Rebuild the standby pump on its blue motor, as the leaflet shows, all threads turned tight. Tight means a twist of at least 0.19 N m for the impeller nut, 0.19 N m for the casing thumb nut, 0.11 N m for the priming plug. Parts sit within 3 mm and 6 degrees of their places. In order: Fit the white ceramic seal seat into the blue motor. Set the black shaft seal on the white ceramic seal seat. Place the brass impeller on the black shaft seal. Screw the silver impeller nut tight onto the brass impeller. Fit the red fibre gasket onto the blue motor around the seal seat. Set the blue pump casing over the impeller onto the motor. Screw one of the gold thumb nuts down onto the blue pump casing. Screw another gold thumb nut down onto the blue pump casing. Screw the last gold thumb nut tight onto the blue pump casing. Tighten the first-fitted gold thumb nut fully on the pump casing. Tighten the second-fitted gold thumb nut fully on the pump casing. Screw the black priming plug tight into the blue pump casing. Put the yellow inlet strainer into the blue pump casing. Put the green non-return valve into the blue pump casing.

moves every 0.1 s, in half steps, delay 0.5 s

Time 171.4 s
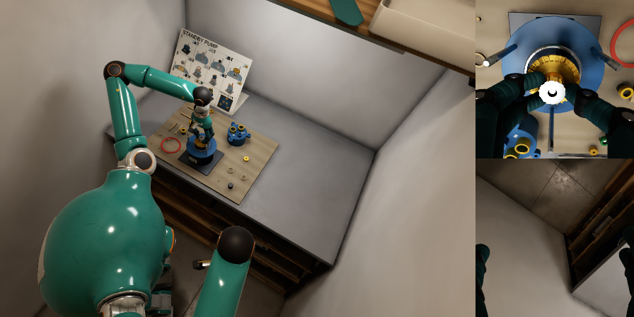C555 R515697295500600501484499599126t500425646i512574647m488574647e490662229 L489748447500600500422500563016t500517646i512482646m488484647e415681457

L501500498500622500500
L501500498500622500500i500512496
L501500498500622500500m500510496e499512507
L500500500501622498500
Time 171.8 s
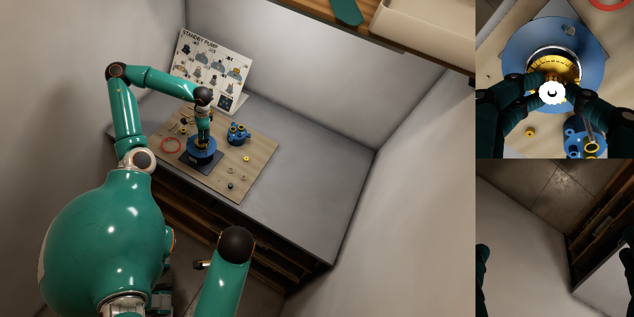C555 R515697295500600501484499599126t500425646i512574647m488574647e490662229 L490748447500600500499500600016t500516646i512482646m488484646e415684459

L500500500501620498500
L500500500500620500500
L500500500500622500500e501510506
L500500500500622500500
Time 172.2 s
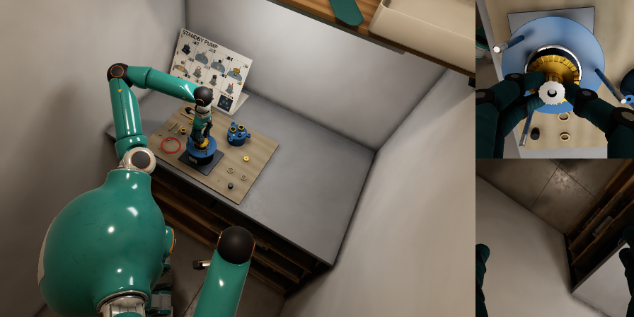C555 R515697295500600501484499599126t500425646i512574647m488574647e490662229 L490748447500600500578500563016t500516645i512482647m488484647e416686460

L500500500500622500500
L500500500498620499500
L499500502498622499500e496508502
L499500502500622497500
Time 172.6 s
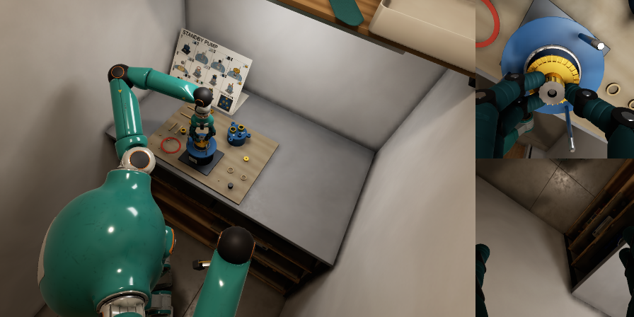C555 R515697295500600501484499599126t500425646i512574647m488574647e490662229 L490748446500600500598500480015t500516645i512483647m488484646e416687461

L499500502501620498500
L499500502501622498500
L499500502500622500500e500510503
L500500503500622500500
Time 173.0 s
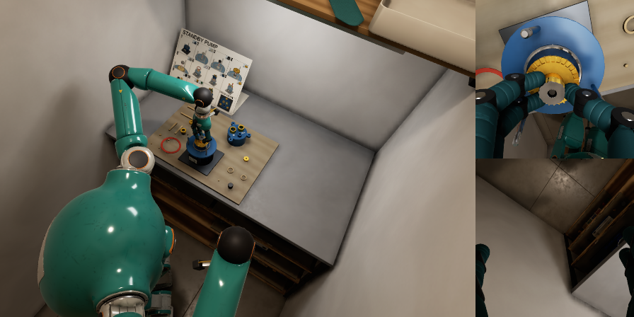C555 R515697295500600501484499599126t500425646i512574647m488574647e490662229 L490748446500600500545500411015t500516646i512483646m488485646e416689461

L500500503500622500500
L502500501500620500500
L502500501500622500500e502508504
L502500501498596499500
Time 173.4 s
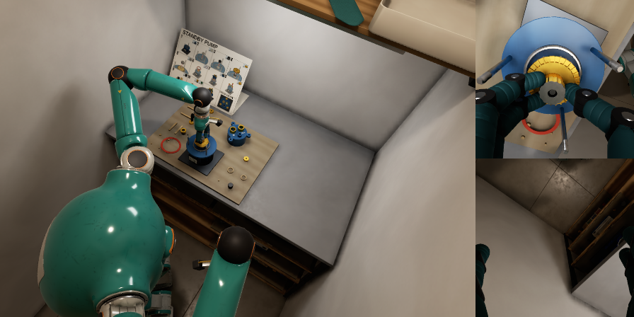C555 R515697295500600501484499599126t500425646i512574647m488574647e490662229 L489748446500600500458500409015t500516646i512483646m488485646e415690461

L500500500498546499500
L500500500500512500500
hold
hold
